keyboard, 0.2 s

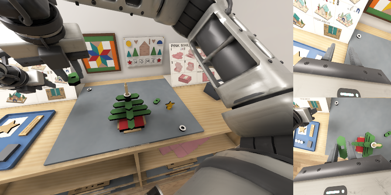R -205 123 248, -26 87 42, 86 1 51, 25. L -461 245 378, -21 71 68, 95 0 30, 44. Base. Head -31 39. Camera 404, 0 63 77, 100 0 0

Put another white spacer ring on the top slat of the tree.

R> x25 B 0 0 -6.2
